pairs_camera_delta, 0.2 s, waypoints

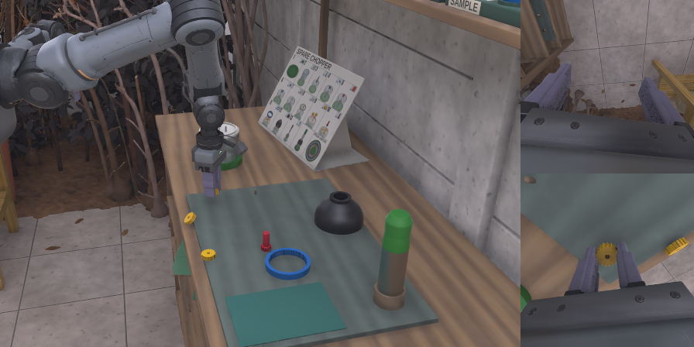R -123 40 1418, 1 90 45, -29 43 -86, 28. L -649 -251 1791, 0 89 45, -100 -1 2, 94. Base. Camera 716, 0 -89 -45

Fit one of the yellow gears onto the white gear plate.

R: position x=+3 y=-36 z=+16 rotation rx=+0.1 ry=+1.8 rz=+0.9 grip=-5 | L: position x=+0 y=+0 z=+0 | base forward=+0 left=+0 turn_left=+0.0
